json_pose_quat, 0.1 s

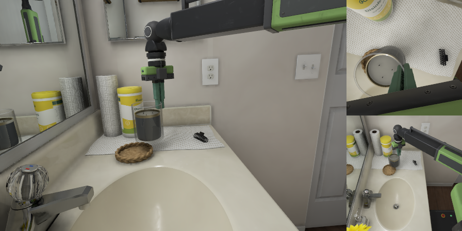R 549 578 971, 0 0 -100, 45 -89 0, 4. Camera -162 556 1111, 97 -4 -25, -5 -100 -5
{"arm": {"position": [0.549, 0.578, 0.971], "rotation": [0.001, 0.973, 0.230, 0.000], "gripper": 0.004}}

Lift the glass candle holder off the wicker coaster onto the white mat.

{"arm": {"position": [0.589, 0.527, 0.972], "rotation": [-0.005, 0.973, 0.229, -0.001], "gripper": 0.000}}
